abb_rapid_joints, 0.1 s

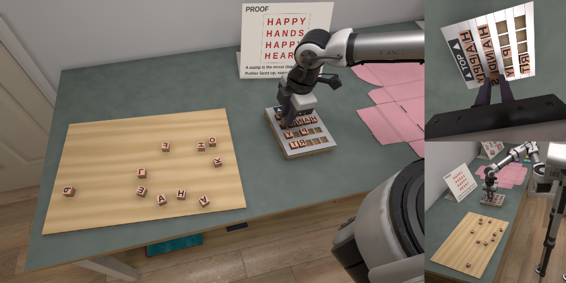R joints 73 109 -105 123 -81 67 135, 631 -106 73, -1 1 -100, -100 1 1, 19. Torso joints 661. Base. Camera 244 208 612, 55 -13 -83, -24 -97 0
MoveAbsJ [73.2,109.3,-105.5,122.6,-80.6,67.0,135.1], vmax, fine, tool0;
g_MoveTo 18.7;
Set_torso [660.9];
Set_base [0.0,0.0,0.0];

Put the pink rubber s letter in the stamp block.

MoveAbsJ [73.6,108.3,-105.7,123.2,-82.5,66.7,135.9], vmax, fine, tool0;
g_MoveTo 0.0;
Set_torso [661.9];
